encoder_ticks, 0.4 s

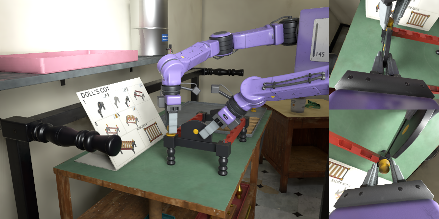R joints 81 29 85 56 61 93 -165, 636 -238 897, 0 0 -100, 26 96 0, 36. L joints 75 12 79 81 42 39 25, 562 -137 897, 43 -56 -71, -80 -61 0, 14. Torso joints 808. Base. Camera 1085 597 1204, -44 -86 -25, -89 46 -1
2966,2383,3017,2691,2738,3102,173,36,2898,2180,2950,2964,2526,2490,2337,14,808,0,0,2048

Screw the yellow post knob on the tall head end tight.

2963,2382,3023,2688,2732,3106,253,0,2897,2180,2950,2964,2526,2490,2338,0,808,0,0,2048
